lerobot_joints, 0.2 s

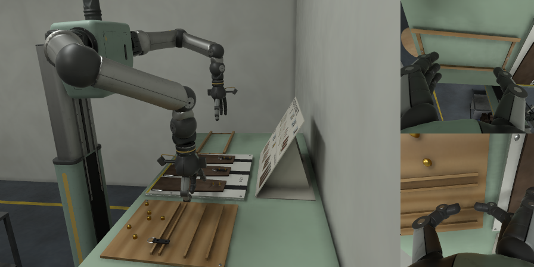R joints 81 56 -108 103 -64 -8 46, 470 -304 47, 0 6 -100, 1 100 6, 23, tips 0 -21 129, 23 102 129, 0 20 131, -23 101 131. L joints 102 68 -116 109 -74 0 -140, 455 390 145, 0 -1 -100, -1 -100 1, 105, tips 0 62 145, 23 -60 147, 0 -61 146, -23 -61 146. Torso joints 857. Base. Camera 718 -1165 505, -22 94 -28, 98 21 -6
{"right_j1.pos": 81.4, "right_j2.pos": 55.9, "right_j3.pos": -107.7, "right_j4.pos": 103.1, "right_j5.pos": -64.1, "right_j6.pos": -8.2, "right_j7.pos": 45.8, "right_grip.pos": 19, "right_thumb_x.pos": 0.0, "right_thumb_y.pos": -21.5, "right_thumb_z.pos": 128.8, "right_index_x.pos": 23.0, "right_index_y.pos": 102.3, "right_index_z.pos": 129.4, "right_middle_x.pos": 0.0, "right_middle_y.pos": 19.7, "right_middle_z.pos": 130.6, "right_ring_x.pos": -23.0, "right_ring_y.pos": 100.5, "right_ring_z.pos": 131.1, "left_j1.pos": 102.2, "left_j2.pos": 67.6, "left_j3.pos": -116.4, "left_j4.pos": 109.4, "left_j5.pos": -73.7, "left_j6.pos": -0.1, "left_j7.pos": -139.9, "left_grip.pos": 84, "left_thumb_x.pos": 0.0, "left_thumb_y.pos": 62.3, "left_thumb_z.pos": 144.9, "left_index_x.pos": 23.0, "left_index_y.pos": -60.5, "left_index_z.pos": 146.6, "left_middle_x.pos": 0.0, "left_middle_y.pos": -60.7, "left_middle_z.pos": 146.4, "left_ring_x.pos": -23.0, "left_ring_y.pos": -60.8, "left_ring_z.pos": 146.1, "t1.pos": 857.2, "forward.pos": 0.0, "left.pos": 0.0, "turn_left.pos": 0.0}

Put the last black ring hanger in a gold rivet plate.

{"right_j1.pos": 81.5, "right_j2.pos": 62.1, "right_j3.pos": -108.1, "right_j4.pos": 102.4, "right_j5.pos": -64.0, "right_j6.pos": -7.6, "right_j7.pos": 39.1, "right_grip.pos": 19, "right_thumb_x.pos": 0.0, "right_thumb_y.pos": -21.8, "right_thumb_z.pos": 128.9, "right_index_x.pos": 23.0, "right_index_y.pos": 102.5, "right_index_z.pos": 129.8, "right_middle_x.pos": 0.0, "right_middle_y.pos": 19.6, "right_middle_z.pos": 130.1, "right_ring_x.pos": -23.0, "right_ring_y.pos": 103.1, "right_ring_z.pos": 128.5, "left_j1.pos": 102.2, "left_j2.pos": 67.6, "left_j3.pos": -116.4, "left_j4.pos": 109.4, "left_j5.pos": -73.7, "left_j6.pos": -0.1, "left_j7.pos": -139.9, "left_grip.pos": 84, "left_thumb_x.pos": 0.0, "left_thumb_y.pos": 63.0, "left_thumb_z.pos": 144.9, "left_index_x.pos": 23.0, "left_index_y.pos": -60.9, "left_index_z.pos": 146.9, "left_middle_x.pos": 0.0, "left_middle_y.pos": -60.6, "left_middle_z.pos": 146.3, "left_ring_x.pos": -23.0, "left_ring_y.pos": -60.9, "left_ring_z.pos": 146.0, "t1.pos": 857.2, "forward.pos": 0.1, "left.pos": 0.0, "turn_left.pos": 0.0}
